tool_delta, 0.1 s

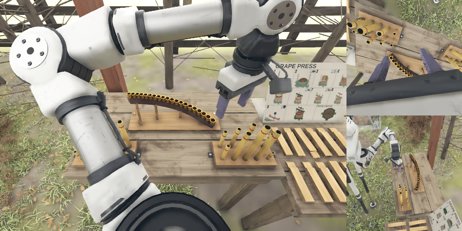R 152 302 294, 0 100 1, -85 0 -53, 70. Base. Head 0 49. Camera 631, 0 75 66, 100 0 0

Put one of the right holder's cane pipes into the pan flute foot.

R507487507500500454467
